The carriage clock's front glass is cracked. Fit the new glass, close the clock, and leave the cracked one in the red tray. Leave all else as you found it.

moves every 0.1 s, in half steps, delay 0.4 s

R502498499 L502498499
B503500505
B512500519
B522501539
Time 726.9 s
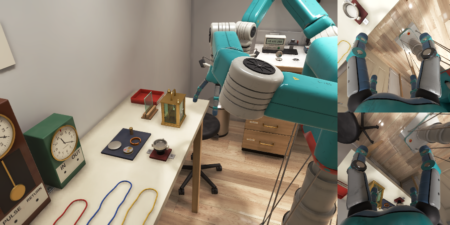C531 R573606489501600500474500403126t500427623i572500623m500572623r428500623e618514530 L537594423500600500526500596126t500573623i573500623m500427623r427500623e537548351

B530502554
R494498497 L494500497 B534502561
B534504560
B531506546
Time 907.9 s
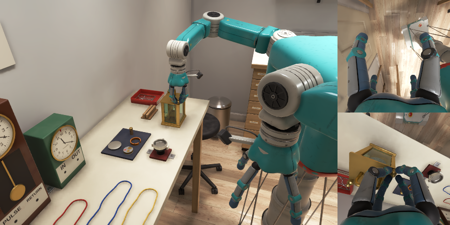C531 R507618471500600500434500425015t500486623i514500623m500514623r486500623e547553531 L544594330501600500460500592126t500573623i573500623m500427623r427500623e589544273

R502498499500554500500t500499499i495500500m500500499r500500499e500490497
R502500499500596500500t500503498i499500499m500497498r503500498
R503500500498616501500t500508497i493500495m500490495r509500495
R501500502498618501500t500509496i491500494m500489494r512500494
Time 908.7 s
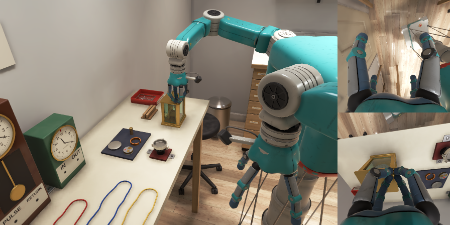C531 R506617471500600500402500479007t500489623i509500623m500510623r489500623e547551530 L544594330501600500460500592126t500573623i573500623m500427623r427500623e589544273

R502500499498618501500t500512494i486500492m500484491r516500491e500490497
R503500498499618498500
R503500498499620498500
R503500498498620501500e499488493
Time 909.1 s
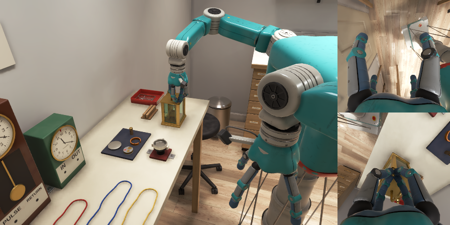C531 R506617471500600500415500553005t500490623i509500622m500509623r490500623e547549530 L544594330501600500460500592126t500573623i573500623m500427623r427500623e589544273

R503500498498618501500t500512492m500483490r517500490
R502500496500618500500
R500500497499620498500
R500500497498620501500
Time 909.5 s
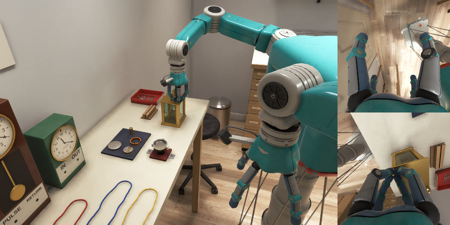C531 R506617472500600500500500600005t500491623i509500622m500509623r490500623e547547529 L544594331501600500460500592126t500573623i573500623m500427623r427500623e589544273

R500500497498618501500e501486494
R500500497498618501500
R500500497498618501500
R500500497500618500500
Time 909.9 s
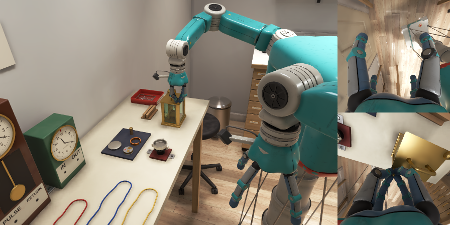C531 R506617472501600500578499563005t500491623i509500622m500509623r490500623e547545528 L545594331501600500460500592126t500573623i573500623m500427623r427500623e589544273

R500500497500620500500e499484488
R500500497498620501500
R500500497498618501500i486501492m501483490
R500500497498618501500i486501492m501483490r516501491
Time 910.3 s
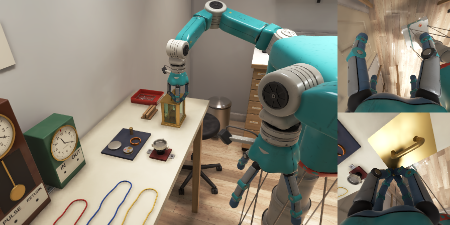C531 R507617472500600500598500480005t500491623i509500622m500509623r491500623e548542527 L545594331500600500460500592126t500573623i573500623m500427623r427500623e589544273

R500500497500620500500i486501492m502483490r516501491
R500500497499612498500i486501492m502483490r516501491e499484488
R500500497500570500500i487501492m502483489r516501490
R500500497500524500500i487501492m502483489r516501490
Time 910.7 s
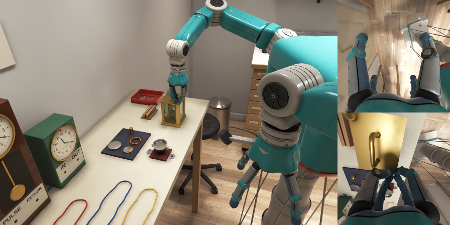C531 R507617471500600500546500411005t500491623i509500622m500509623r491500623e548539526 L545594331501600500460500592126t500573623i573500623m500427623r427500623e589544273

Ri487501492m502483489r516501490
Ri487501493m502483490r516501491
Rt500510495i490501495m502487493r512501493
R502498499498496501500t500503498i496500498m501495498r504500498
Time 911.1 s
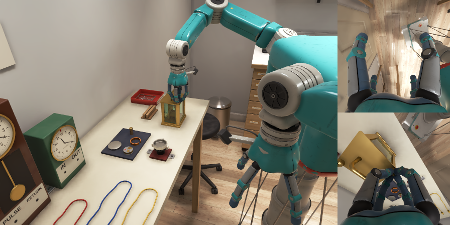C531 R506617471500600500473500404005t500491623i509500622m500509623r490500623e548536524 L545594331500600500460500592126t500573623i573500623m500427623r427500623e589544273

R502496499500484500500t500499500i501500500m500501500r499500500
R502492499500444500500t500498500i502500500m500502500r498500500
R502488499500404500500t500497500i503500500m500503500r497500500
R500490500501384502500
R500494500501380502500m500503500
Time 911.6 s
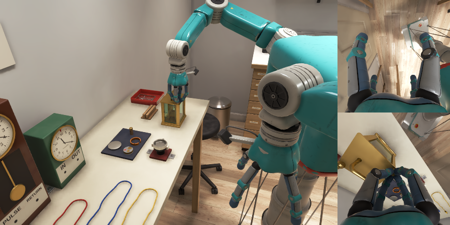C531 R506617471500600500472500404005t500490623i509500623m500509623r490500623e548536524 L545594331501600500460500592126t500573623i573500623m500427623r427500623e589544273

R501496502500380500500i502500500
R501498502500382500500m500502500r499500500e501512507
R503498500500382500500
R502496499501380502500
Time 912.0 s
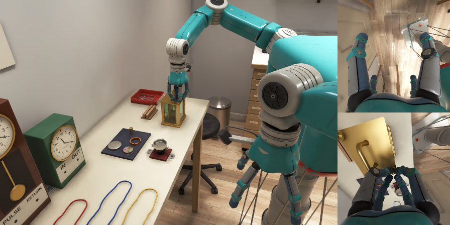C531 R506616471500600500522500402010t500487623i511500623m500511623r488500623e548538526 L544594331501600500460500592126t500573623i573500623m500427623r427500623e589544273

R503498500501380502500
R503498500500380500500e500508503
R502498499500380500500
R500498500501382502500
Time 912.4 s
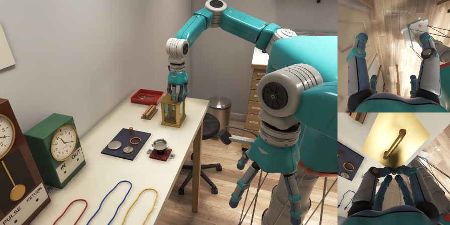C531 R506616471500600500590500456014t500486623i513500623m500513623r486500623e548541527 L544594331501600500460500592126t500573623i573500623m500427623r427500623e589544273

R501498502501382502500
R501496502500380500500
R503498500502380499500e498506501
R502498499500380500500
